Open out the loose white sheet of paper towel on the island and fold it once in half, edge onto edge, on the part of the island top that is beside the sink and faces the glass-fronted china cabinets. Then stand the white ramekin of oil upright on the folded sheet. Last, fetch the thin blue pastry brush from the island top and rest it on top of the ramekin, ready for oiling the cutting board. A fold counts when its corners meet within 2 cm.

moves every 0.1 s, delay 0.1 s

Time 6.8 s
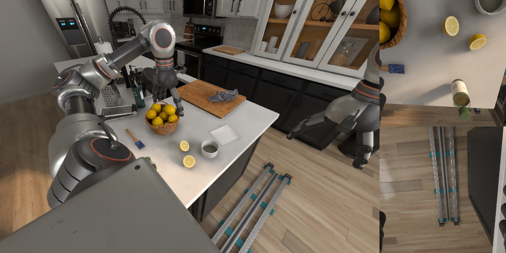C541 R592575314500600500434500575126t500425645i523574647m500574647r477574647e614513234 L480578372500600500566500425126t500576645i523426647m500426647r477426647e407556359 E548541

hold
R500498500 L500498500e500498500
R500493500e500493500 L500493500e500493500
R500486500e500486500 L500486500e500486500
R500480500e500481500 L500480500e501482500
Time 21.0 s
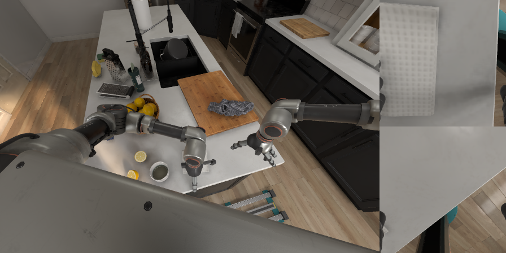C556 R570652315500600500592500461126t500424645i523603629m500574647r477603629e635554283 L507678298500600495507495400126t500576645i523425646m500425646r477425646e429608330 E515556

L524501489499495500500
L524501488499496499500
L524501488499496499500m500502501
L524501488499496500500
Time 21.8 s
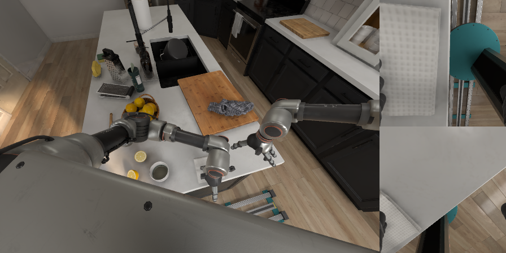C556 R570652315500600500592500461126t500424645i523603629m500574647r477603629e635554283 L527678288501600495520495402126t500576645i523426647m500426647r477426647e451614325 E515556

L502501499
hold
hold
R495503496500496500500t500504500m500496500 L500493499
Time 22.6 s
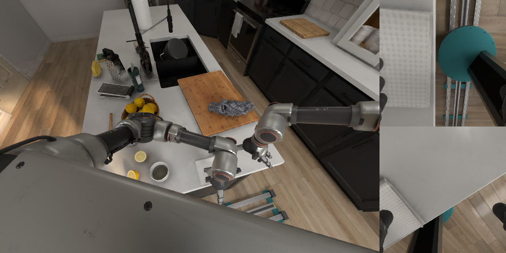C556 R564655311500600500597500476107t500436645i523603629m500561647r477603629e632556286 L532673282500600498523498403126t500576645i523426647m500427647r477427647e459613323 E515556

R484510486500487500500t500506500m500489500 L523504466509496502500m500499500
R483510487500488500500t500506500m500488500 L524507465509496502500
R482510488500488500500t500507500m500487500 L523507467508496502500e546498476
R482510488500488500500t500508500m500488500 L517506474506497502500e537495481
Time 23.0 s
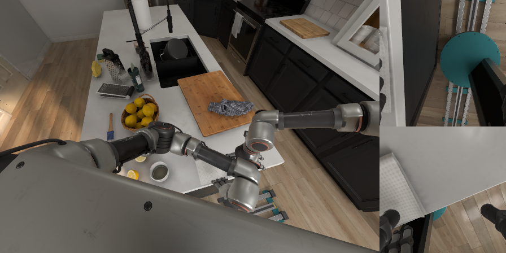C556 R557659306500600500600500492088t500442645i523603629m500548647r477603629e627558290 L540675270497599510528510405126t500576645i523426647m500426647r477426647e472616316 E515556

R483510487500487500500t500508500m500488500 L511504483504498501500
R482509487500487500500t500509500m500488500 L505502491502499500500
R482509488500488500500t500509500m500488500
R485509489500490500500t500510500m500488500 L500500501500500500500
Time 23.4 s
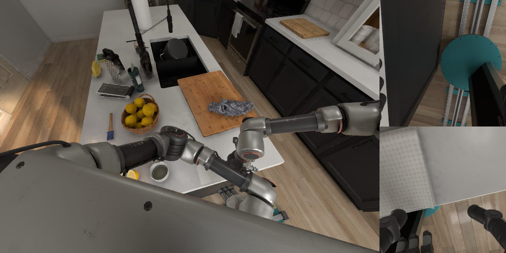C556 R549663300500600500599500511065t500451645i523603629m500534647r477603629e621562295 L544676263495599515531516406126t500576645i523426647m500426647r477426647e484614309 E515556

R491505494500494500500t500509500m500489500
Rt500509500m500495500
Rt500511500m500496500
R501500500t500512500
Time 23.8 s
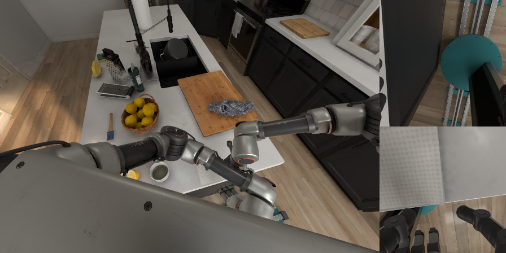C556 R546665298500600500598500519042t500463645i523603629m500523647r477603629e617564298 L544676263495599515531516406126t500576645i523426647m500426647r477426647e484614309 E515556

Rt500512499
Rt500502499m500497499
Rt500509497i500498501m500485495r500498501
Rt500502500i500500499m500500501r500500499
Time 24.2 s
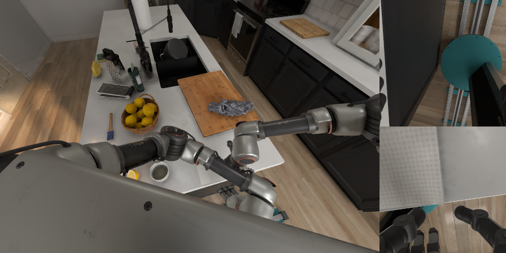C556 R546665298500600500598500519027t500472644i523602630m500517645r477602630e617564298 L544676263495599515531516406126t500576645i523426647m500426647r477426647e484614309 E515556

Rt500504500i500501499m500504501r500501499
R500501500t500503501m500507502
Rt500505499i500499501m500494498r500499501e498497502
Rt500500501i500500501m500501500r500500501
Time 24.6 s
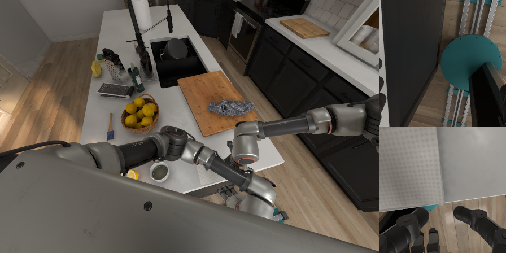C556 R546665298500600500598500519024t500477644i523603629m500519646r477603629e617564298 L544676263495599515531516406126t500576645i523426647m500426647r477426647e484614309 E515556

Rt500501501
hold
Rt500501500
hold
Rt500505500m500496501
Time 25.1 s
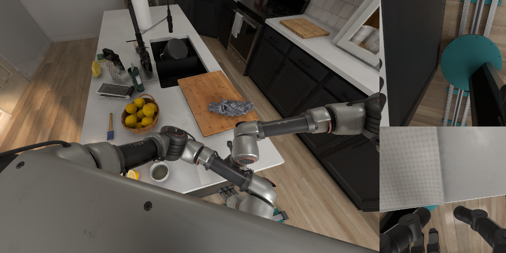C556 R546665298500600500598500519025t500477645i523602630m500520646r477602630e616563298 L544676263495599515531516406126t500576645i523426647m500426647r477426647e484614309 E515556

Rt500505500
Rt500505500m500495500
Rt500505500m500494500
Rt500505500m500494500
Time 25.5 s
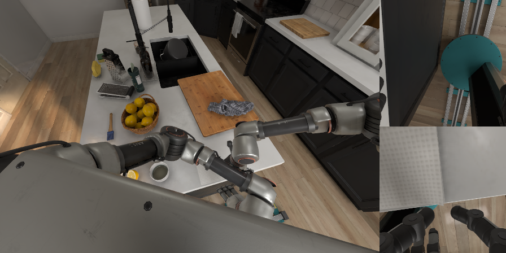C556 R546665298500600500598500519015t500483645i523601630m500515647r477601630e617563298 L544676263495599515531516406126t500576645i523426647m500426647r477426647e484614309 E515556

Rt500505500m500494500
Rt500505500m500494500
Rt500505500m500494500
Rt500505500m500494500
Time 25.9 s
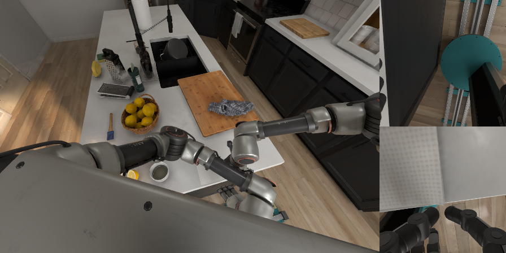C556 R546665298500600500598500519004t500487645i523601630m500509647r477601630e616563298 L544676263495599515531516406126t500576645i523426647m500426647r477426647e484614309 E515556

Rt500505500
Rt500502499m500497498
Rt500504498i500499501m500493497r500499501
Rt500504498i500497502r500497502
Ri500496503r500496503
hold
R499502501498499500500i500494504r500494504
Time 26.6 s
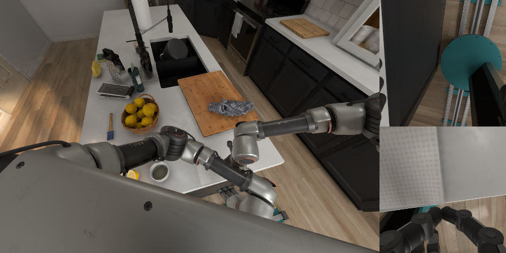C556 R546665298500600500598500519000t500491645i523598633m500505647r477598633e617563298 L544676263495599515531516406126t500576645i523426647m500426647r477426647e484614309 E515556

R495505503495498499500i500494504r500494504
R493503506493498498500i500495504r500495504
R494493510491498498500t500503499m500495498
R496485513490499498500
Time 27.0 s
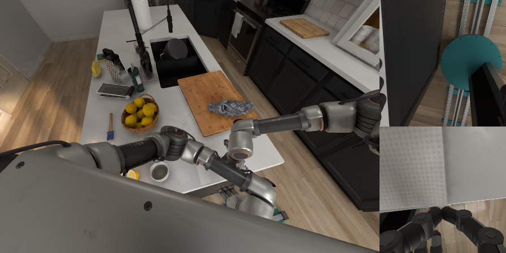C556 R544665300503599490598500522000t500491645i523592637m500505647r477592637e613564300 L544676263495599515531516406126t500576645i523426647m500426647r477426647e484614309 E515556

R496483515489500498500
R496485514490500498500
R497487514491500499500
R498490511493500499500
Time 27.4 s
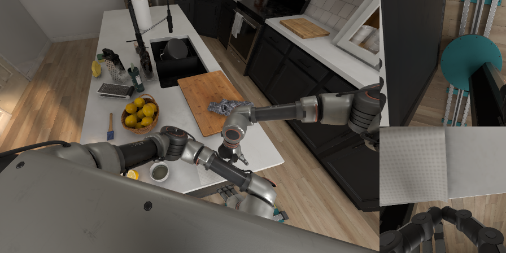C556 R542658306505597475598500522000t500491645i523591638m500505647r477591638e610562302 L544676263495599515531516406126t500576645i523426647m500426647r477426647e484614309 E515556

hold
R499499501
Rt500502499
Rm500496498
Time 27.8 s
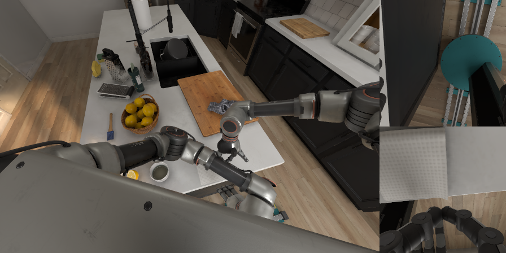C556 R542657308506596473598501522000t500491645i523591638m500505647r477591638e609562303 L544676263495599515531516406126t500576645i523426647m500426647r477426647e484614309 E515556

R501502499t500501499i500501499m500497498r500501499
R502508496501500500500t500496499i500504497m500504499r500504497
R502512492t500489500i500509493m500513500r500509493
R502514490502500500500t500486500i500510492m500517500r500510492
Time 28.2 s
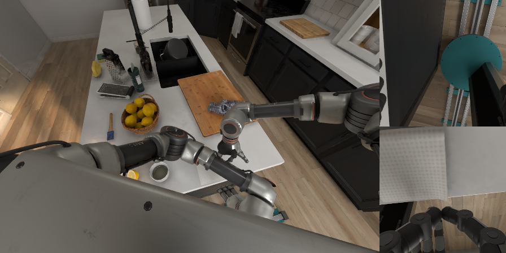C556 R543660306506596473598500522004t500487644i523595635m500509646r477595635e610564302 L544676263495599515531516406126t500576645i523426647m500426647r477426647e484614309 E515556

R502515489
R503515489502500500500t500494500m500507500
R503515490
R502515490502501500500
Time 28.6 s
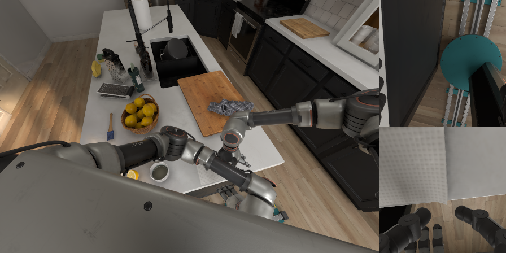C556 R544667302506597476598500522027t500477645i523602630m500522646r477602630e610567302 L544676263495599515531516406126t500576645i523426647m500426647r477426647e484614309 E515556

R502515490
R502514492501500501500t500501500m500499500e500505499
R502513495
R501512497501500500500
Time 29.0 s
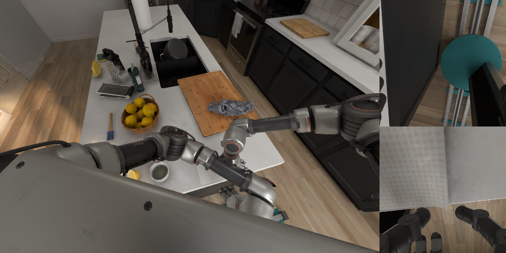C556 R544672298505597478598500521027t500477645i523602630m500521646r477602630e610570301 L544676263495599515531516406126t500576645i523426647m500426647r477426647e484614309 E515556

R500512499
R500511500
R500508500
R500504500
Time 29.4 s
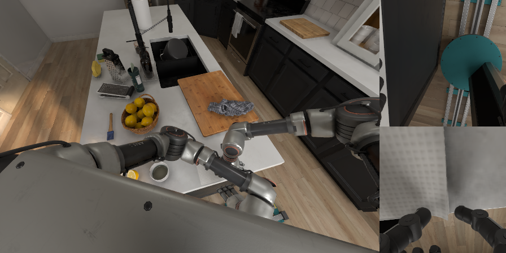C556 R545677298505598478598500521026t500478645i523602629m500521646r477602629e609573301 L544676263495599515531516406126t500576645i523426647m500426647r477426647e484614309 E515556

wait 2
Rt500501500m500499500
Rt500505500m500496500
Rm500496500
Rt500504500m500495500
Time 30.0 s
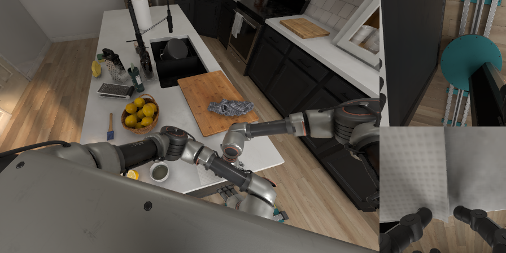C556 R545678298505598478598500521021t500480645i523602629m500519646r477602629e609574301 L544676263495599515531516406126t500576645i523426647m500426647r477426647e484614309 E515556

Rt500505500m500495500
Rm500495500
Rt500504500m500495500
Rt500504500m500495500
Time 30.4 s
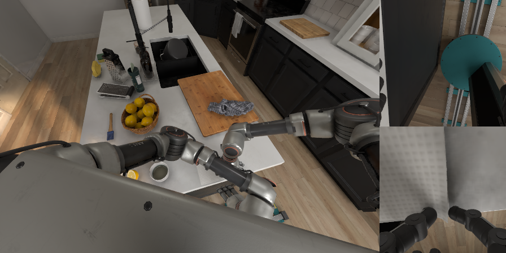C556 R545678298505598478598500521011t500485645i523602629m500513646r477602629e609574301 L544676263495599515531516406126t500576645i523426647m500426647r477426647e484614309 E515556

Rt500504500m500495500
Rt500504500m500495500
Rt500504500m500495500
Rt500505500m500495500
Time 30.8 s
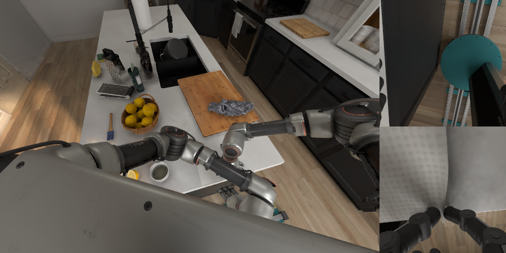C556 R545678298505598478598500521000t500489645i523602629m500507647r477602629e609574301 L544676263495599515531516406126t500576645i523426647m500426647r477426647e484614309 E515556

Rt500505500m500494500
Rt500505500m500493499
Rm500495498
Rt500506497i500499501m500491496r500499501
Rt500507497i500495504m500490496r500495504
Ri500494505r500494505
Ri500494505r500494505
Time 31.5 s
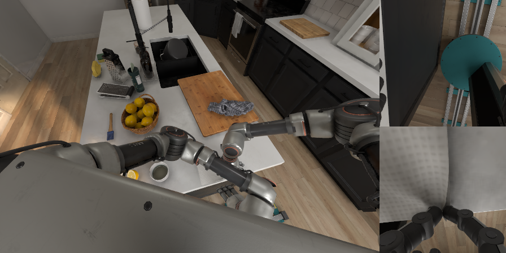C556 R545678298505598478598500521000t500490646i523599632m500507648r477599632e609574301 L544676263495599515531516406126t500576645i523426647m500426647r477426647e484614309 E515556

Ri500494505r500494505
hold
Ri500498501r500498501
R499494501
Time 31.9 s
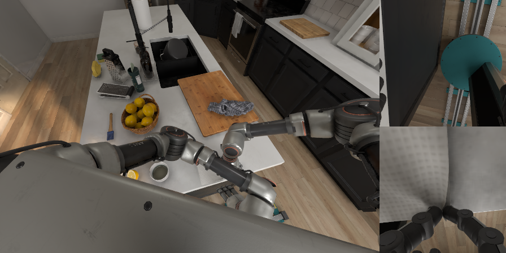C556 R545678298505598478598500521000t500490646i523594637m500507648r477594637e609574301 L544676263495599515531516406126t500576645i523426647m500426647r477426647e484614309 E515556

R499486502499500500500
R499480504498500500500i500498501r500498501
R498478505498500500500
R498478507497500499500
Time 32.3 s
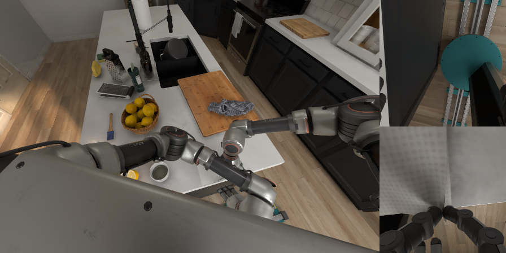C556 R544671299505597477598500521000t500490646i523592637m500507648r477592637e610569301 L544676263495599515531516406126t500576645i523426647m500426647r477426647e484614309 E515556

R498479510496500499500
R497480513495500499500
R497481514494499499500
R496484515494500499500
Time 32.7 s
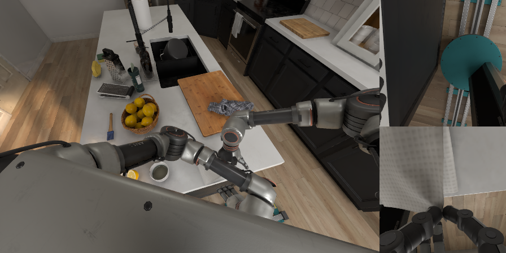C556 R543662303506595471598500521000t500490646i523591638m500507648r477591638e609565303 L544676263495599515531516406126t500576645i523426647m500426647r477426647e484614309 E515556

R497488513495500499500
R498493508497500499500
R499497503
hold
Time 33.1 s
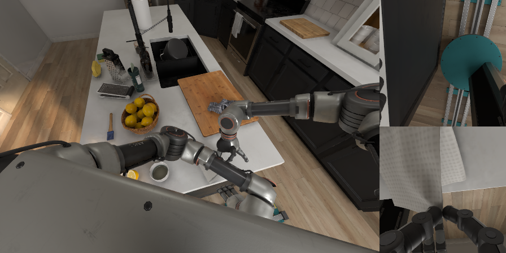C556 R542658308508593465598500521000t500490646i523591638m500507648r477591638e607564304 L544676263495599515531516406126t500576645i523426647m500426647r477426647e484614309 E515556

hold
hold
L502501507
L505502515500501500500
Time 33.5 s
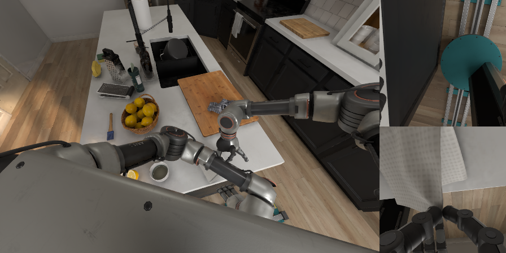C556 R542657308508593465598500521000t500490646i523591638m500507648r477591638e607564304 L544676264495599515531516406126t500576645i523426647m500426647r477426647e484614309 E515556

L507503522501502500500
L509503526501502500500
L510503528
L509503527500502500500
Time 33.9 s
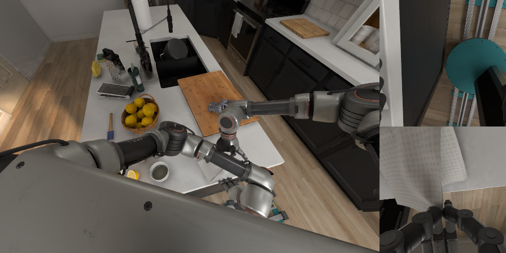C556 R542657308508593465598500521000t500490646i523591638m500507648r477591638e607564304 L548677274495599516528517406126t500576645i523426647m500426647r477426647e484612312 E515556

L508503525e497496506
L507504521e497498504
L504506515501501500500e497500502
L501508509e497501501
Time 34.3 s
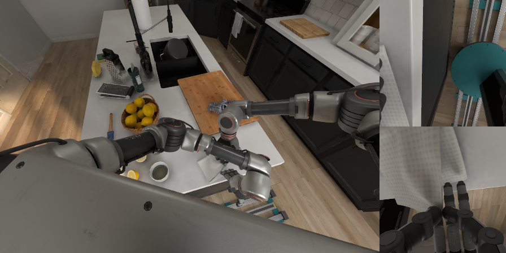C556 R542658308508593465598500521000t500490646i523591638m500507648r477591638e607564304 L551679284495598517526517405126t500576645i523426647m500426647r477426647e482610315 E515556

L499508505
L499508503
L499505501
hold
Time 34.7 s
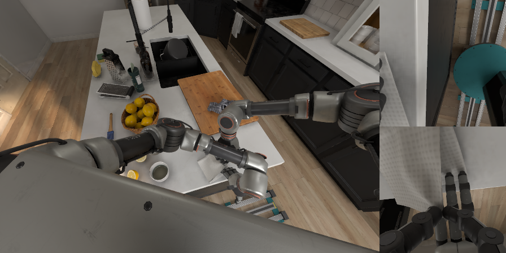C556 R542658308508593465598500521000t500490646i523591638m500507648r477591638e607564304 L551682286495598517526518405126t500576645i523425647m500425647r477426647e482610315 E515556

Lm500501500
Li500501500
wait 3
R499497508499499500500 L498501497499501499500
R498493516499498500500t500506497i500501500m500491496r500501500 L497501494499503499500m500502500
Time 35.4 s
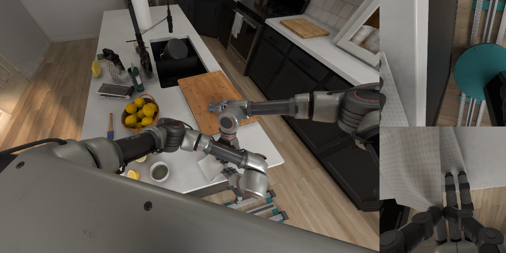C556 R542657308508593465598500521000t500490646i523591638m500507648r477591638e606564304 L551682286495598518526518405126t500576645i523426646m500425646r477426647e481610315 E515556

R496491521499497500500t500506498i500502499r500502499 L497501493499504500500m500502501
R496491524499497500500t500505498 L497501493499504500500
R496493526499498500500i500502498m500492497r500502498 L497501492499504500500i500502501
R497495527499499499500i500502498r500502498 L497501492499504500500
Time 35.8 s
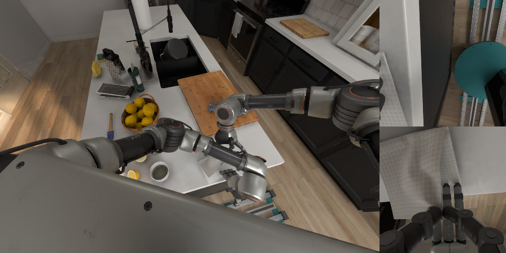C556 R541654316509593464597500525000t500490646i523593637m500507648r477592637e603563306 L550682283496598518521518404126t500576645i523425646m500425646r477425646e481611315 E515556

R497500527499499499500i500503498r500503498 L497501492499504500500m500503501r500502501
R497504527499499500500 L496501493499504500500i500503501
R496508526498500500500 L496501493498504500500m500503501
R496511524498500499500 L497502492498504500500m500503501r500502501
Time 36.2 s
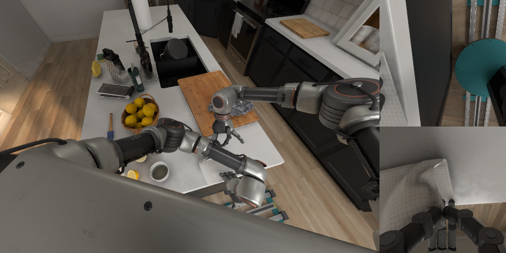C556 R540654328510592462596500526000t500490646i523596635m500507648r477596635e596565308 L548682280497598518515518403126t500576645i523425646m500425646r477425646e481611315 E515556

R496511520499500499500 L497502492499504500500i500503501m500504502r500503501
R497510516499500499500i500501499r500501499 L497502493499503500500
R499505509 L498502495498502500500
Li500504502m500505502
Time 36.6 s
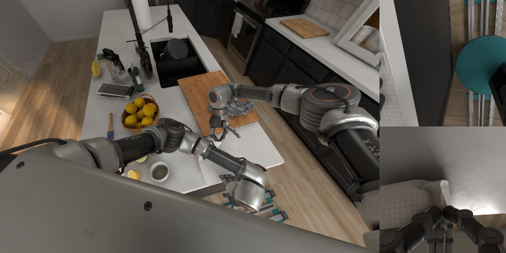C556 R538658337511590459597500526000t500490646i523596635m500507648r477596635e587570310 L547683277498598518510518402126t500576645i523425646m500425646r477425646e481611315 E515556

Lr500504501
hold
Lm500506502
Li500505502r500503502
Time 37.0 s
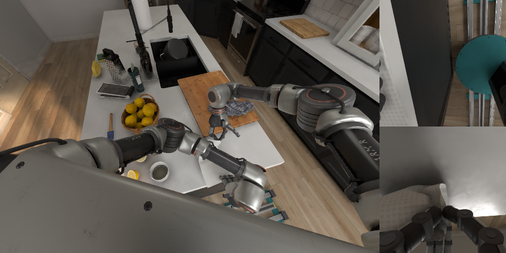C556 R538658338511590459596500526000t500490646i523597634m500507648r477597634e586571310 L547682277498598518509518402126t500576645i523425646m500425646r477426646e481611315 E515556

Lm500506502r500503502
hold
hold
hold
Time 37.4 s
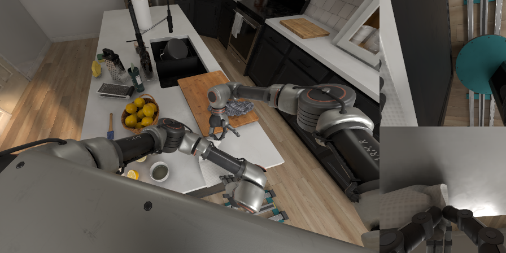C556 R538658338511590459596500526000t500490646i523597634m500507648r477597634e586571310 L547682277498598518509518402126t500576645i523426647m500426647r477426647e481611315 E515556

Li500505501
hold
Rt500502498i500501499m500496497r500501499 Lr500503501
Rt500496499i500504497m500504498r500504497
Rt500492499i500505496m500509498r500505496
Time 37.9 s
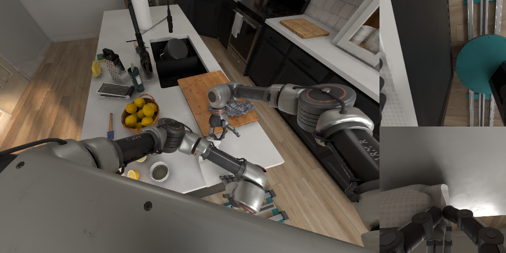C556 R538658338511590459596500526000t500490646i523597634m500507648r477597634e586571310 L547682277498598518509518402126t500576645i523427646m500426647r477426647e481611315 E515556

Rt500491499i500504496m500510499r500504496 Li500503502
Rt500494500
hold
Li500503501
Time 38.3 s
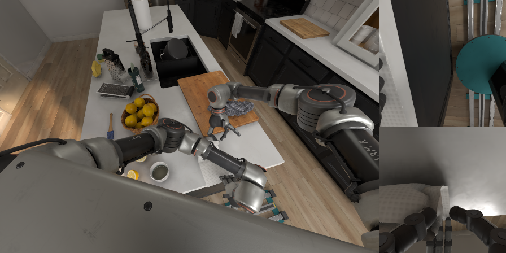C556 R538658338511590459596500526016t500482645i523602629m500517646r477602629e587571310 L547682277498598518509518402126t500576645i523427647m500426647r477426647e481611315 E515556

Ri500501500r500501500
Ri500500501r500500501 Lr500503500
Ri500500501r500500501
Li500502501
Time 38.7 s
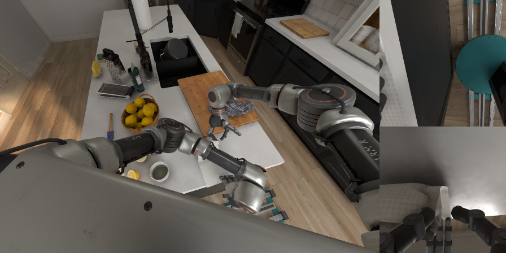C556 R538658338511590459596500526018t500482645i523603629m500517646r477603629e586571310 L547682277498598518509518402126t500576645i523427647m500426647r477427647e481611315 E515556

Lr500502501
Ri500501499r500501499 Lr500501501
Lm500504502
hold
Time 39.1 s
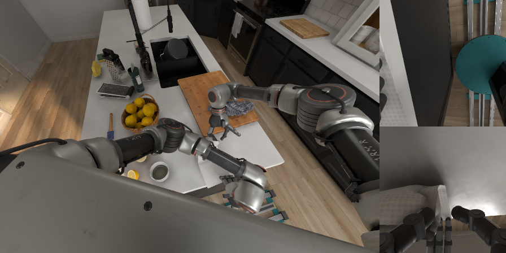C556 R538658338511590459596500526018t500482645i523601631m500517646r477601631e586571310 L547682277498598518509518402126t500576645i523426647m500426647r477427647e481611315 E515556

Li500502501r500501501
Re504513496
R500501501e507523492
Re505525492 Lm500504501
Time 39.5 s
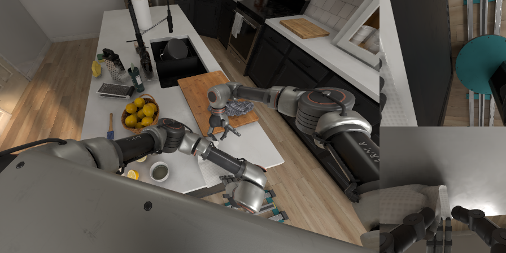C556 R538658338511591459597500526018t500482645i523601631m500517646r477601631e588576309 L547682277498598518509518402126t500576645i523426647m500426647r477426647e482611315 E515556

Re503524492
Re503523491
R501499500501500500500e504520492
R504493502505500502500e513508493 Lr500501500
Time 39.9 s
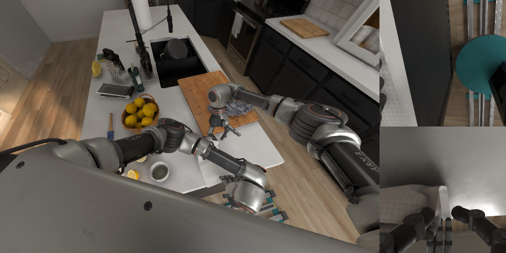C556 R538658338511591459597500526018t500482645i523601631m500517646r477601631e590585305 L547682277498598518509518402126t500576645i523426647m500426647r477426647e482611315 E515556

R508487505509500503500
R510484507512500503500
R510483506513500503500
R508483504514500504500
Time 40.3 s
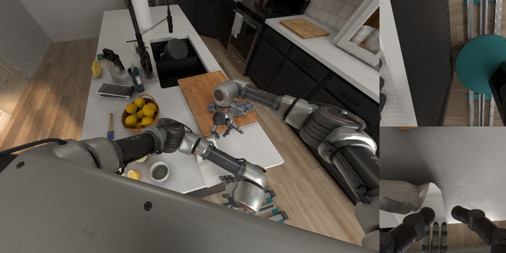C556 R541653340507596473597500526018t500482645i523601631m500517646r477601631e597584303 L547683277498598518509518402126t500576645i523426647m500426646r477426647e481611315 E515556

R503484500513500504500
R494491493510500503500
R485498487506500502500
R482501484504500501500
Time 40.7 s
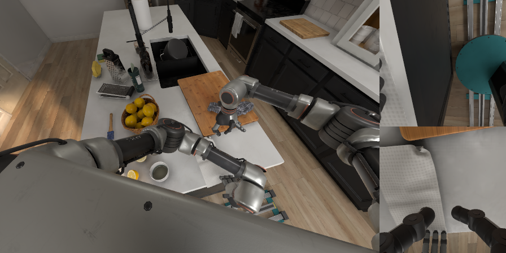C556 R539648338503600491597500526018t500482645i523601631m500517646r477601631e608580300 L547683277498598518509518402126t500576645i523426647m500426646r477426646e481611315 E515556

R483502486503500501500 Le495505499
R490502492 Le490515493
Le485523487
Le483525483
